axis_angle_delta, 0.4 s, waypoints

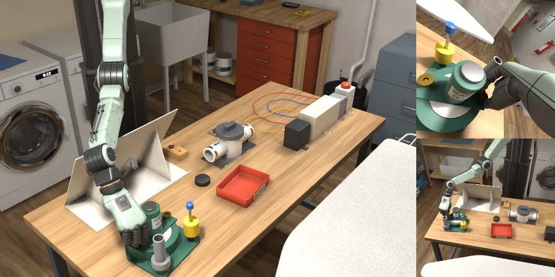R 726 -264 924, -4 -1 -100, 99 13 -4, 0, tips 4 43 149, 36 70 151, 9 53 84, -14 50 76. Base. Camera 1600 -532 1819, -73 43 -53, 51 86 -1

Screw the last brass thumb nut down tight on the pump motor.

position: 0.0 -0.1 0.0; thumb: 1.2 0.3 -0.2; index: -0.9 -0.5 -0.3; middle: 0.0 0.0 0.0; ring: 0.0 0.0 0.0
base: 0.0 0.0 0.0
